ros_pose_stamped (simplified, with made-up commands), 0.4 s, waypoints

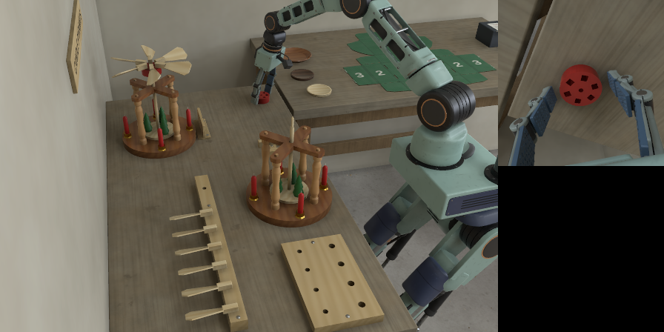R 327 -610 26, 14 -15 -98, 74 68 0, 80. Base. Camera 823 1000 900, -22 -79 -58, -96 27 -1
pose: {position: {x: 0.3273, y: -0.6096, z: 0.0264}, orientation: {x: 0.401, y: 0.910, z: -0.042, w: 0.094}}
gripper: {position: 0.0805}
base: {forward: 0.0000, left: 0.0000, turn_left: 0.000}

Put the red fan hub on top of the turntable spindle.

pose: {position: {x: 0.3272, y: -0.6091, z: 0.0250}, orientation: {x: 0.401, y: 0.910, z: -0.042, w: 0.095}}
base: {forward: 0.0001, left: -0.0001, turn_left: 0.000}
